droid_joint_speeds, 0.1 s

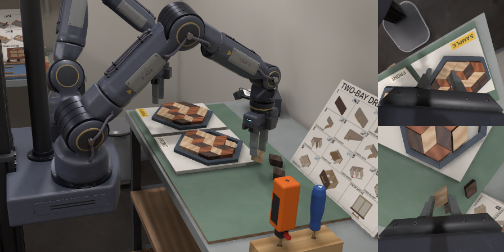R joints -12 46 -9 77 -16 60 74, 562 -173 90, 0 0 -100, 87 49 0, 33. L joints 4 15 -1 116 -26 51 -21, 383 267 114, -1 0 -100, 56 83 0, 46. Torso joints 541. Base. Camera -65 -1374 707, 30 87 -38, 95 -32 3

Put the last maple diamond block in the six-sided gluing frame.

[-0.42, 0.24, 0.02, -0.15, 0.05, 0.06, 0.42, 0.75, 0.00, 0.00, 0.00, 0.00, 0.00, 0.00, 0.00, 0.58, 0.000, 0.000, 0.000, 0.00]
